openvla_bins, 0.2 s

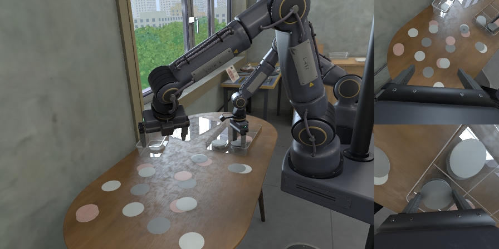R 262 91 1366, 6 93 37, -30 -33 89, 78. L -70 44 805, -8 62 78, 96 -16 23, 110. Base. Camera 1398, -6 -93 -37

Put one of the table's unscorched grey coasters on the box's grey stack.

128 132 130 128 127 129 204 128 128 128 128 128 128 255 128 128 128
